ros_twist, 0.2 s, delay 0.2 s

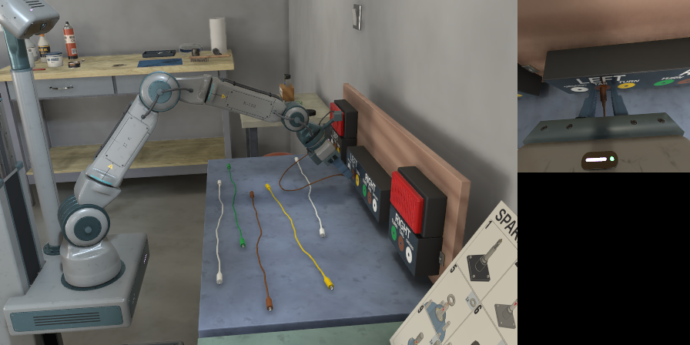R 765 111 74, 66 1 -75, 1 -100 0, 26. Base. Camera 457 -1149 589, 5 93 -37, 100 -6 -4

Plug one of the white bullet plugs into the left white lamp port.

twist: {linear: {x: -0.050, y: 0.047, z: 0.054}, angular: {x: 0.00, y: 0.00, z: 0.37}}
gripper: {position: 0.026}
cmd_vel: {linear: {x: 0.000, y: 0.000}, angular: {z: 0.00}}
